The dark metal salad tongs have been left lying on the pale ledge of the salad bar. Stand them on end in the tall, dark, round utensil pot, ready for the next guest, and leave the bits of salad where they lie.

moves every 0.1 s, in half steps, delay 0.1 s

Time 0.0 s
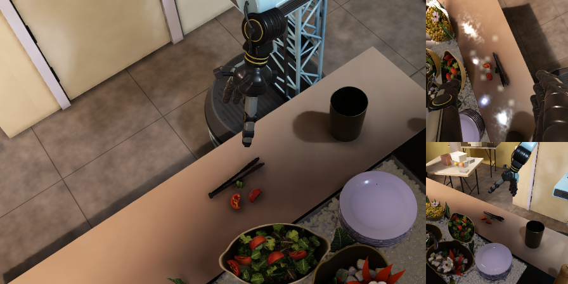C558 R480812460473590466483530594152t500408676i530590678m500590678r470590678e471674568

hold
Ri500503499r500503499
Ri500513494r500513494
Ri500520490r500520490
Ri500528482r500528482
Ri500522485r500522485
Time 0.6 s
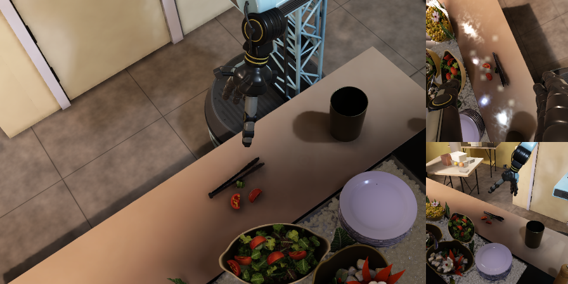C558 R480812460473590466483530594152t500408676i530605671m500590678r470605671e471674568

Ri500515489r500515489
Ri500507494r500507494
hold
Ri500501499r500501499
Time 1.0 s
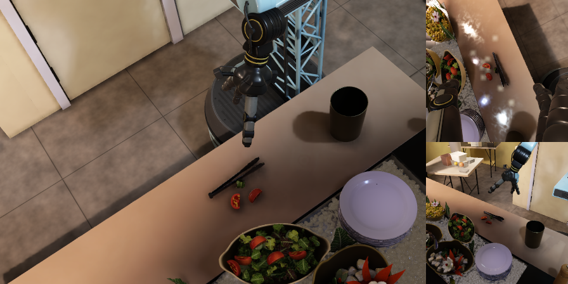C558 R480812460473590466483530594152t500407676i530623659m500590678r470623659e471674568

R495500496500498500500t500504500m500497500
R490502490502496501500t500507500m500493500
R481506482506494502500t500510500m500490500
R473512473507492503500t500511500m500490500
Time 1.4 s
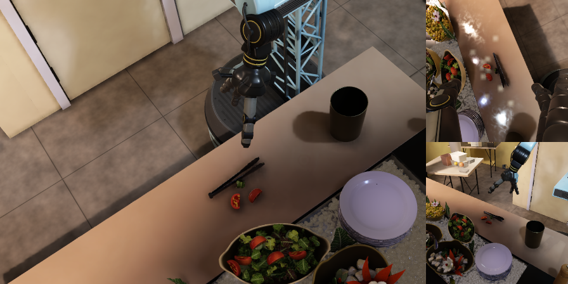C558 R478812459474590466481529594149t500413676i530622659m500585679r470622659e471675567

R468522464509488505500t500510499m500490499
R462532459511484506500t500508499m500489499
R457544455512482504500t500506499m500489499
R455552453513480506500t500506500m500490500
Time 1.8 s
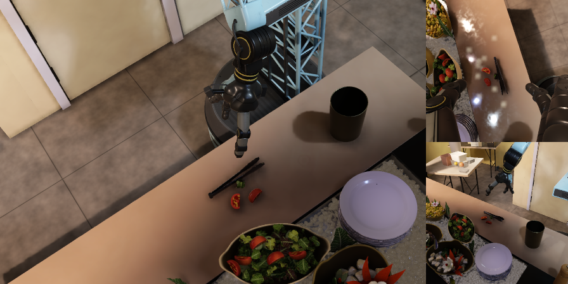C558 R470818450473592471470520593122t500425676i530623659m500569678r470623659e463682556

R458558456512480507500t500507500m500490500
R461562456512482507500t500508500m500489500
R465566461511484506500t500508500m500488500
R465570464511484506500t500509500m500488500
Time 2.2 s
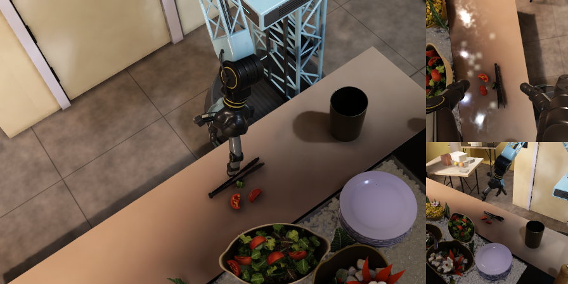C558 R463829443473593476459511590104t500431676i530623659m500559678r470623659e458690546

R470572468509484505500t500509500m500488500
R473574470509484505500t500509500m500488500
R475574474506486505500t500509500m500488500
R481572479506488505500t500509500m500490500
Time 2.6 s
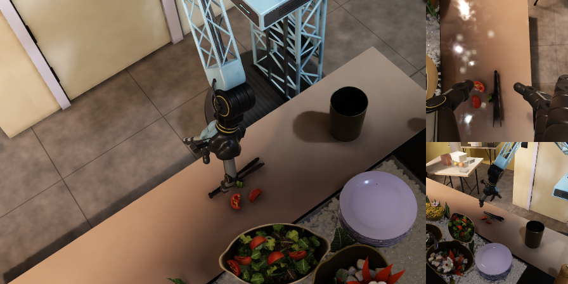C558 R456846435472594481447502585078t500441676i530623659m500543678r470623659e451704532

R487566484505492504500t500509500m500495500
R490556490503494503500t500509500m500496500
R492542494t500510500
R497530497t500511500
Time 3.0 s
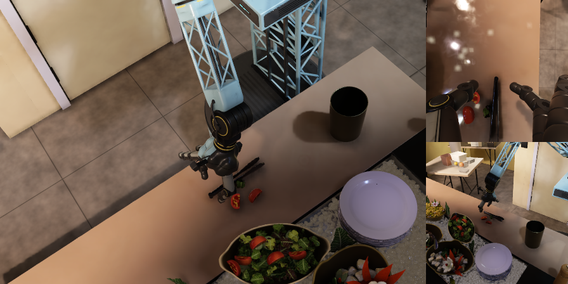C558 R454857433471594482444498583064t500450676i530623659m500537678r470623659e450711526

R498518499t500503499m500495499
Rt500512498i500499501m500479495r500499501
Rt500502500i500502498m500501501r500502498
Rt500504500
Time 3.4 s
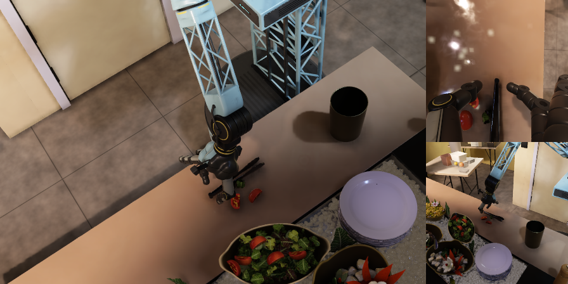C558 R454860432471594482444498583043t500459675i530622659m500526676r470622659e450714524

Rt500501501
Rm500497500
R500504503t500504501
R500508503t500507500m500490500
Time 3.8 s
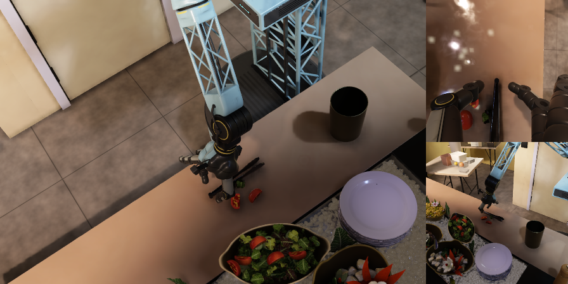C558 R454860433471594482444498583048t500461676i530622660m500533678r470622660e450714524

R500512503t500510500m500495500
R500512503t500507500m500495500
R502512504t500505500
R502510504m500499500
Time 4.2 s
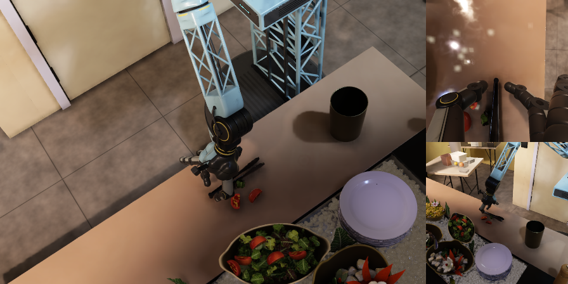C558 R454863433471594482444498583031t500470676i530622660m500525678r470622660e450715523

R502510501t500506498i500501499m500491497r500501499
R500512500t500502500i500503497m500499500r500503497
R500512500t500503499i500503497m500496499r500503497
R499512502t500507498i500500499m500491497r500500499
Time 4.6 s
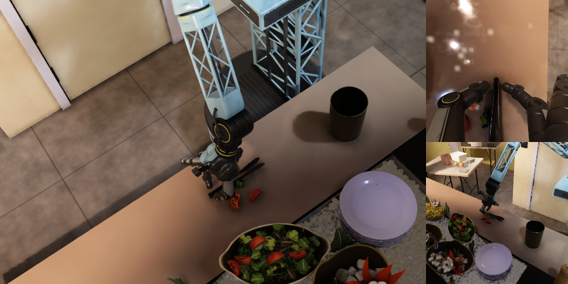C558 R454865433471594482444498583024t500473675i530621660m500521677r470621660e451716522

R499510502t500501501i500505496m500503501r500505496
R499512502i500503497r500503497
R500512500i500503497r500503497
R500512500i500505496r500505496
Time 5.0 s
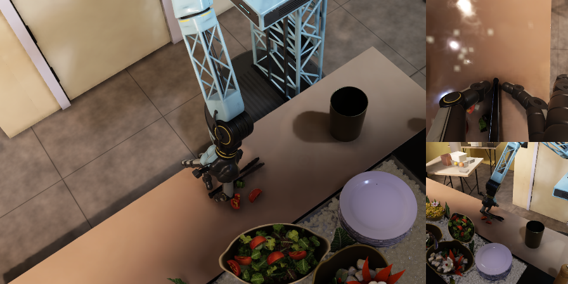C558 R454867433471594482444499583023t500476676i530621661m500522678r470621661e451717521

R499500502i500503497r500503497
Rt500497500i500503497r500503497
R500500500t500497500i500505496r500505496
Rt500498500i500505496r500505496
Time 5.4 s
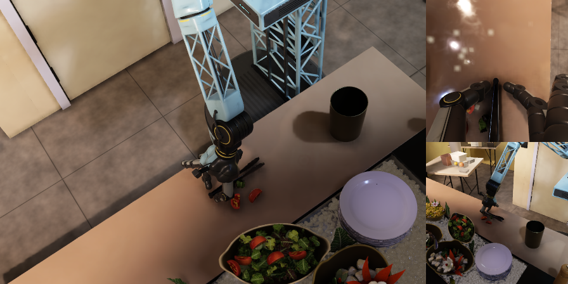C558 R454867433471594482444499583025t500475676i530619662m500523678r470619662e451717521

hold
hold
Rt500502500m500497500
Rt500504500i500501499m500495500r500501499
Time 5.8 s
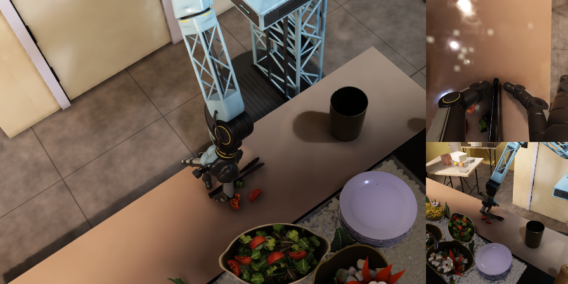C558 R454867433471594482444499583026t500474676i530624658m500523678r470624658e451718521

hold
Rt500504500m500495500
Rt500504500m500495500
Rt500504500m500495500
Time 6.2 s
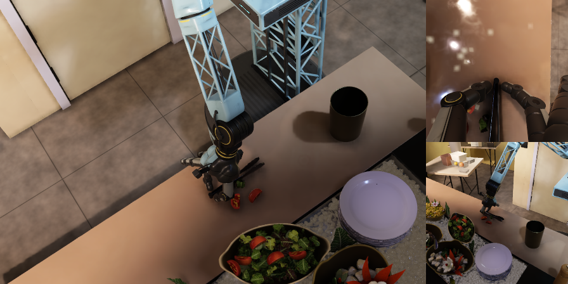C558 R454867433471594482444499583016t500478676i530625657m500517678r470625657e451718521

Rt500504500m500495500
Rt500504500m500495500
Rt500504500m500495500
Rt500504500m500495500
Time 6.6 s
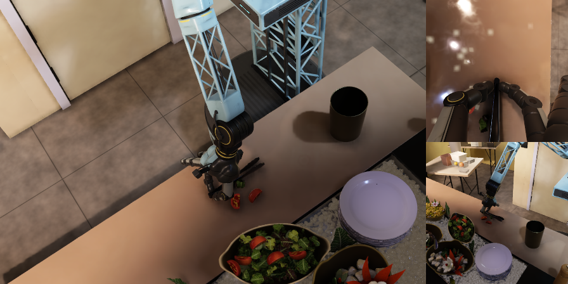C558 R454867433471594482444499583007t500482676i530625657m500512679r470625657e451718521

Rt500507497i500498502m500487494r500498502
Rt500518492i500494505m500471484r500494505
Rt500528485i500493506m500458472r500493506
Rt500525487i500493506m500463476r500493506
Rt500519491i500492506m500471483r500492506
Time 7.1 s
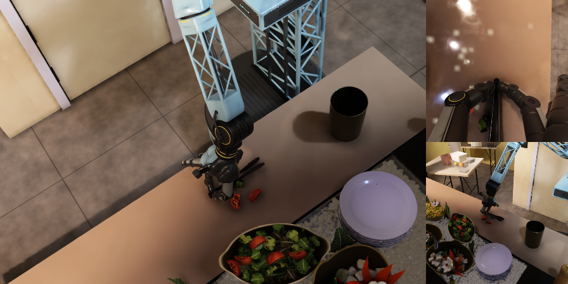C558 R454868433471594482444498583002t500485675i530619662m500509677r470619662e451718521

Rt500512495i500492506m500479489r500492506
Rt500510496i500492506m500481491r500492506
Ri500492505r500492505
Ri500493505m500480490r500493505
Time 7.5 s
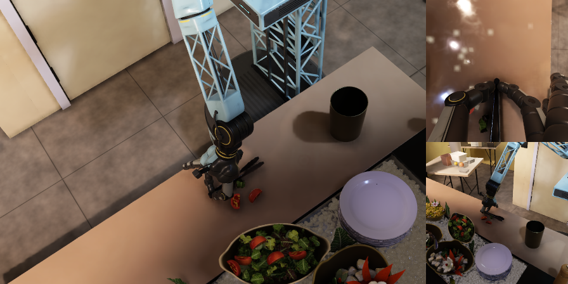C558 R454867433471594482444498583003t500484675i530611668m500510678r470611668e451718521

Ri500496502r500497502
R502488501499498504500i500497502r500497502
R503474503494498511500i500501499r500501499
R511456506486500520500
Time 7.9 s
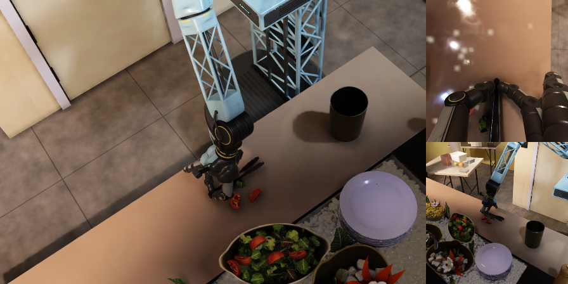C558 R454867433470594482443498582003t500484675i530603673m500510678r470605672e451717521

R516442508481500526500t500513494m500479489
R530432514478496534500t500516493m500474486e599446521
R540428520474492538500t500519491m500470483e596452524
R557424528473488540500t500522489m500466479e599456527
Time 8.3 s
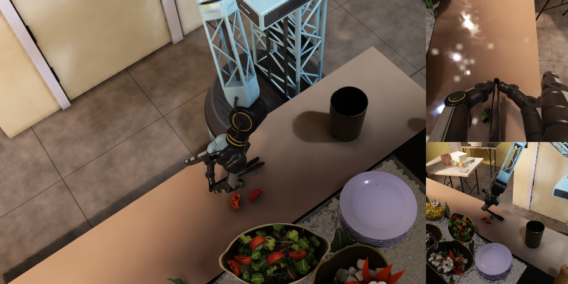C558 R457856435456585471443498582003t500484675i530603674m500510678r470603674e467708525

R573416534470484540500t500524487m500462476e600456532
R585408538467480540500t500527485m500459472e596458537
R591408543467478538500t500526486m500459473
R593410544471476533500
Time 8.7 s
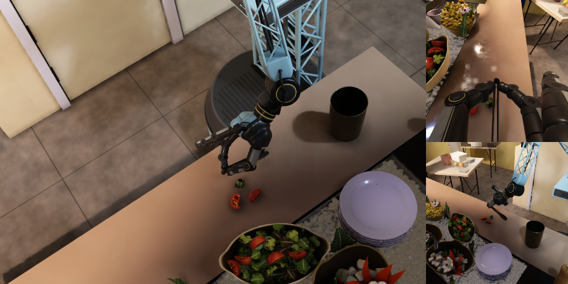C558 R470840441441563449434499575001t500485674i530603674m500510677r470603674e485698532

R596414544472476529500
R598416544471476526500
R600420545471476523500
R600424545472476521500
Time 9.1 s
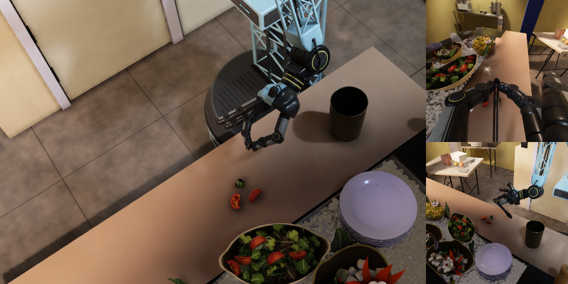C558 R489822449441539429423499563001t500485674i530603674m500509677r470603674e499692540

R602426546472476519500
R603430548473476517500
R606432547473476514500
R607436549474476513500
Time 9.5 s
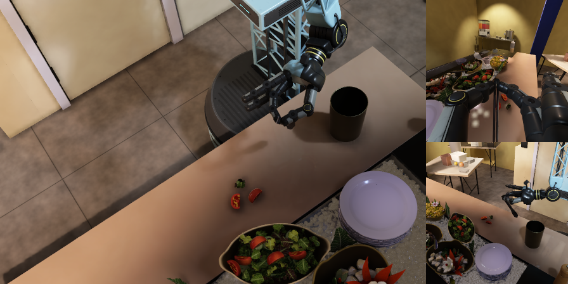C558 R510806458451518414413499549001t500485674i530603674m500509677r470603674e509688548

R610440548473474511500e543500520
R612446549474474510500e543504514
R610452548475476508500
R604462546479478506500
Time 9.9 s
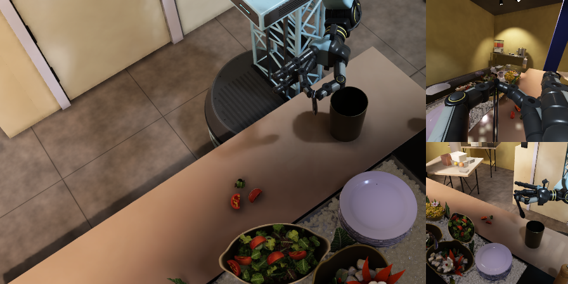C558 R532794468466499406406499534001t500485674i530603674m500509677r470603674e518687553

R594476540482480506500
R574488532486486504500
R556494523490492502500
R537498515t500521489i500504497m500465478r500504497
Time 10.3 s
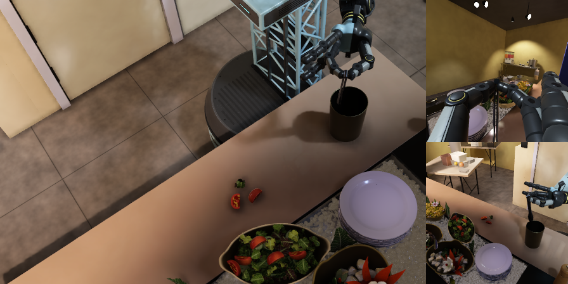C558 R550788476479487403402499521001t500485674i530603674m500509677r470603674e526689555

Rt500516493i500502499m500472484r500502499
Rt500511496m500479490
Rt500513495i500504497m500476488r500504497
R499498502t500517493i500504497m500472485r500504497
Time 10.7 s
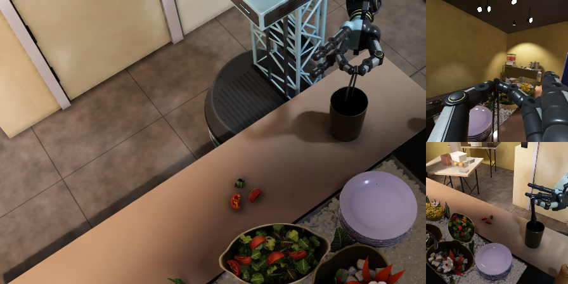C558 R555788478480485403402499520002t500484674i530603674m500510677r470603674e529690555

Rt500520490m500468481
Rt500523488i500505497m500464477r500505497
Rt500525487m500460474
R499498502t500526486i500506496m500459472r500506496
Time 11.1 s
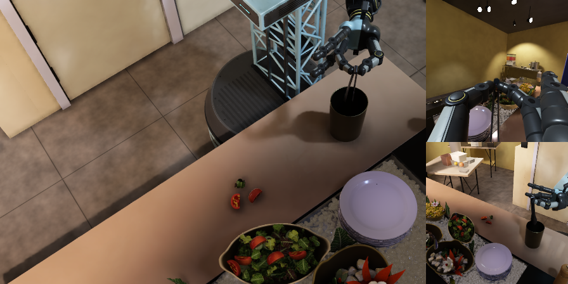C558 R555788478480485403402499520002t500485674i530601674m500510677r470602674e529690555

hold
hold
hold
R500516500
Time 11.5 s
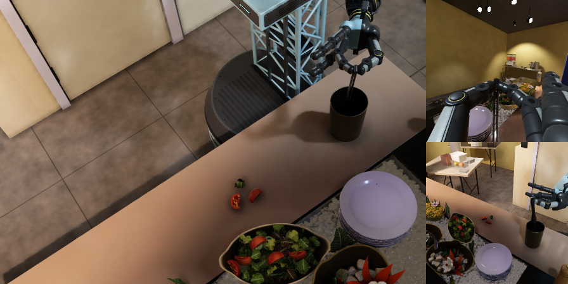C558 R555788478480485403402499520001t500485674i530603673m500509677r470603673e529690555

R500534500
R502558501
R501576506
R498588512e559572453
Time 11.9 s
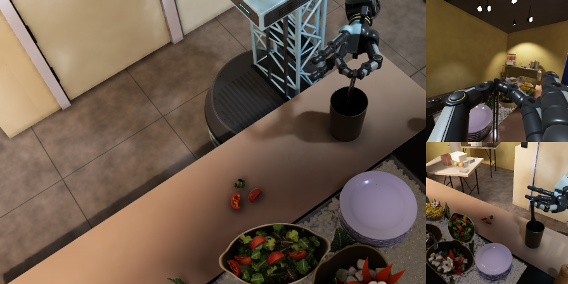C558 R555794478480485403402499520001t500485674i530603674m500509677r470603674e533694551

R498592512e570576464
R497590513
R497586513t500521490i500504497m500465479r500504497
R497574510t500516493i500502499m500473485r500502499
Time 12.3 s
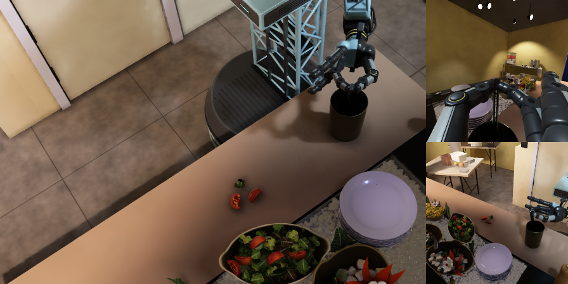C558 R555814481481485403402499520001t500485674i530603674m500509677r470603674e548713541

R498558509t500510496m500480490e540554486
R499542507i500504497m500481491r500504497e540538502
R499532507t500512495i500504497m500478489r500504497e536528509
R499526504t500516493m500474486
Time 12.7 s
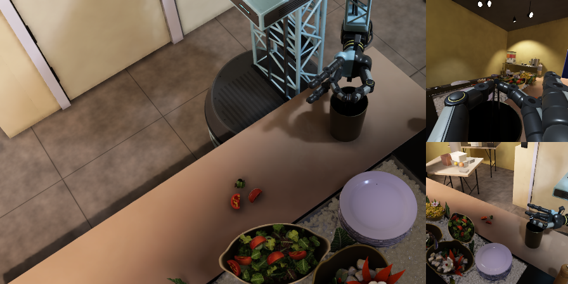C558 R555825482481484403402499520003t500484675i530604673m500510677r470604673e554721539

R499520504t500519492i500505497m500470483r500505497
R499510502t500522490m500466480
Rt500524488i500506496m500462476r500506496
Rt500526486m500459472
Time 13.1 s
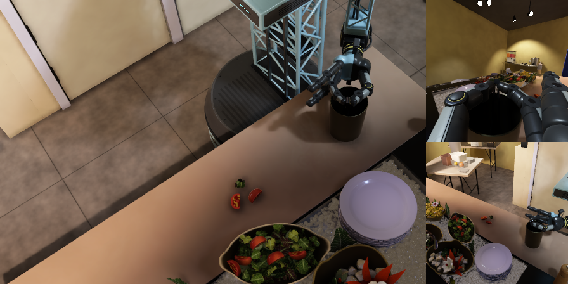C558 R554829483481485403402499520002t500485675i530604673m500510677r470604673e557725539

hold
hold
R500500503t500513494i500503498m500478488r500503498
Rt500499500i500501499m500500501r500502499
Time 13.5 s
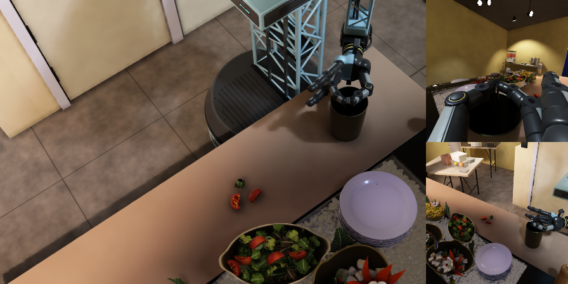C558 R554829483480485403402499520001t500485674i530603674m500509677r470603673e557725539

R500500503
R499500504t500499500m500499500r500502499
Rm500499499
R501498506t500499500i500507496m500500499r500502499
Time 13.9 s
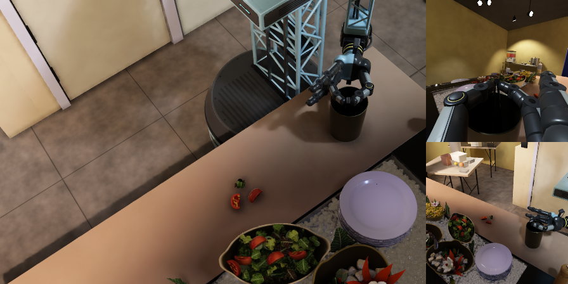C558 R555829483480485403402499520006t500483675i530598676m500512679r470605673e557725539

R502488507t500495500i500510494m500505499r500504498
R503474513t500489501i500514491m500512499r500509494
R503456518t500486501i500516488m500516500r500512491
R504442527t500486501i500512491m500515500r500510493
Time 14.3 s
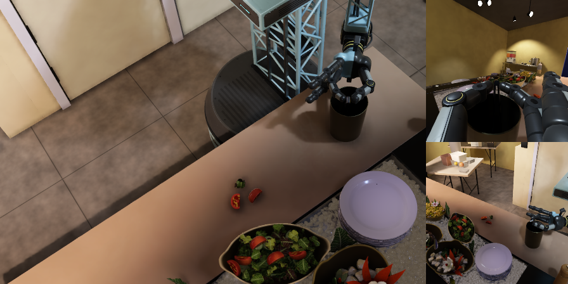C558 R555827485481485403402499520014t500479675i530605672m500516678r470608670e557723540

R508428532t500487500i500509493m500512500r500509493
R507420536t500488500i500514488m500511500r500509493
R506422533t500488500m500511500e467430548
R506432531t500487500i500512490m500512500r500504496
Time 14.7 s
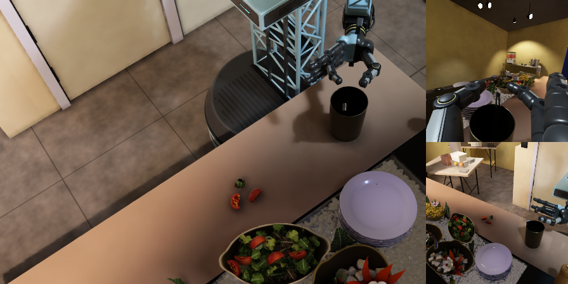C558 R556813491481485403402499520046t500463676i530613667m500533678r470620661e553710549

R504450521m500509500r500503497
R503464515t500494500i500508493r500504497e477474512
R501482508t500498500i500505496e483490496
Rr500503497
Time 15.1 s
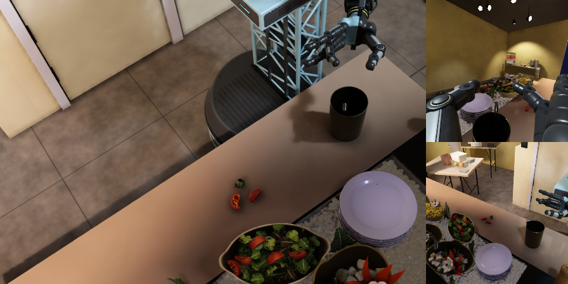C558 R557802496481485403402499520069t500452676i530622659m500544678r470622660e547700556

R502500501t500501500
hold
hold
hold
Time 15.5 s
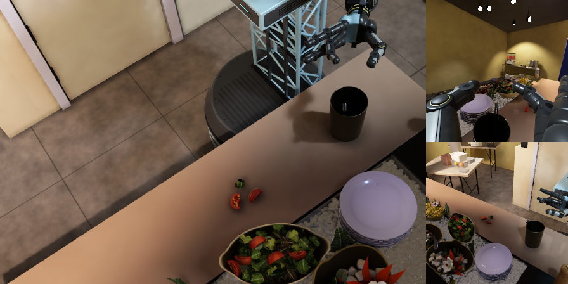C558 R557802496480485403402499520070t500452676i530625657m500545678r470625657e546699555

hold
hold
hold
hold
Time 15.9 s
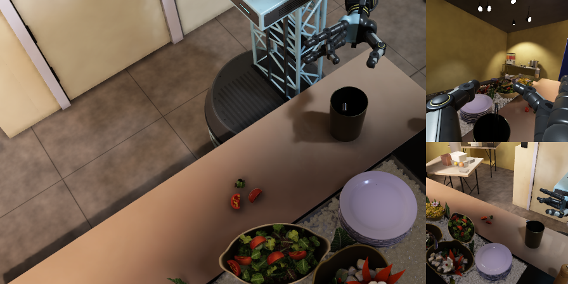C558 R557802496480485403402499520070t500452676i530625657m500545678r470625657e546699555

hold
hold
hold
hold
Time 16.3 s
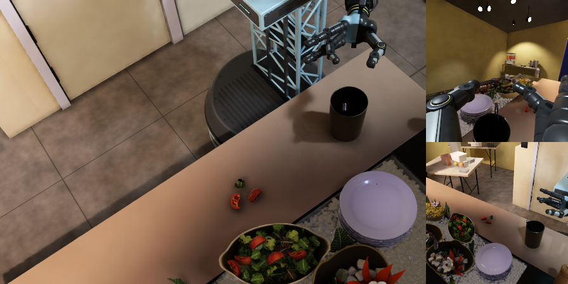C558 R557802496480485403402499520070t500452676i530625657m500545678r470625657e546699555

done
